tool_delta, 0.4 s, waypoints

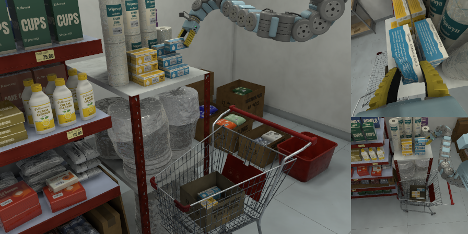R 21 411 1811, -49 77 -42, -65 0 76, 47. Base. Camera 1840, -1 42 91, 100 3 0

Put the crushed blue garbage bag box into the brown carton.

R574412580522494483490 B500500500
